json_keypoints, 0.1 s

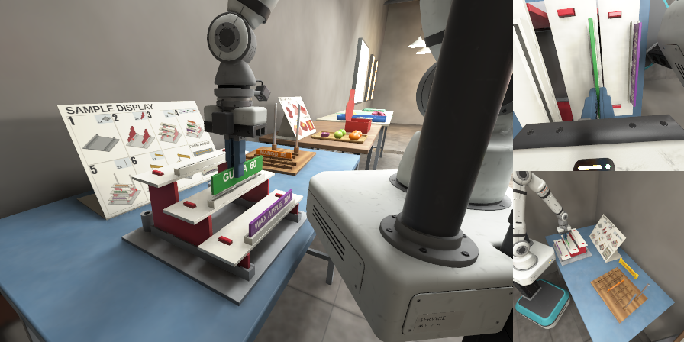R 153 359 954, 0 0 -100, -60 -80 0, 4. Base. Camera -280 360 1100, 94 -9 -32, -9 -100 1
{"arm": {"points": [153.0, 358.4, 1073.5, 160.4, 368.3, 953.6, 146.1, 349.2, 953.5]}, "base": [0.0, 0.0, 0.000]}

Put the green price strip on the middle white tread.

{"arm": {"points": [152.3, 359.4, 1072.3, 160.0, 367.3, 952.4, 148.0, 351.3, 952.3]}, "base": [0.0, 0.0, 0.001]}
